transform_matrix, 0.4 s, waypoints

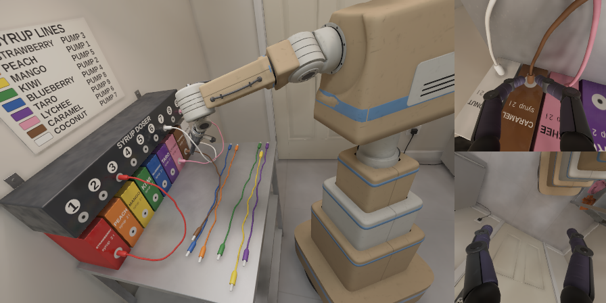R 271 -345 285, 0 0 -100, 0 100 0, 126, tips 0 -74 146, 0 74 147. L 421 643 67, 49 37 -79, -84 43 -32, 16, tips 0 16 145, 0 -16 146. Base. Camera -477 569 609, 82 -8 -57, -25 -94 -22
right matrix: -1.000 0.001 -0.001 0.271 0.001 1.000 0.000 -0.345 0.001 0.000 -1.000 0.285; gripper: 0.126; thumb: 0.000 -0.074 0.146; index: 0.000 0.074 0.147
left matrix: -0.215 -0.844 0.492 0.421 -0.823 0.427 0.374 0.643 -0.525 -0.325 -0.787 0.067; gripper: 0.016; thumb: 0.000 0.016 0.145; index: 0.000 -0.016 0.146
base: 0.000 0.000 0.000

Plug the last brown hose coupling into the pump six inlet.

right matrix: -1.000 0.001 -0.001 0.272 0.001 1.000 0.000 -0.345 0.001 0.000 -1.000 0.285
left matrix: -0.221 -0.856 0.467 0.386 -0.874 0.387 0.294 0.583 -0.432 -0.343 -0.834 0.084; gripper: 0.042; thumb: 0.000 0.029 0.146; index: 0.000 -0.029 0.146
